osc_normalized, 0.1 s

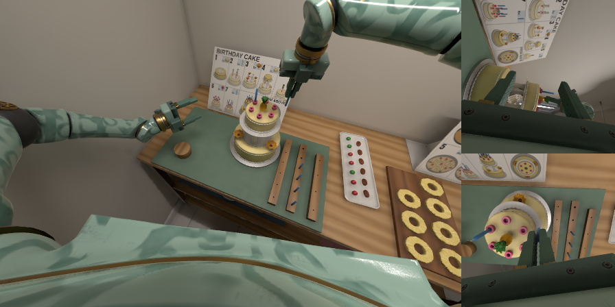R 561 -128 302, 13 0 -99, -1 -100 -1, 6. L 569 205 195, 63 -78 1, 0 1 100, 72. Base. Camera 112 9 614, 53 7 -84, 12 -99 0

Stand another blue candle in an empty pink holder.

[0.055, 0.115, 0.026, 0.000, 0.000, 0.000, 0.87, 0.000, 0.000, 0.000, 0.000, 0.000, 0.000, -0.31, 0.000, 0.000, 0.000]
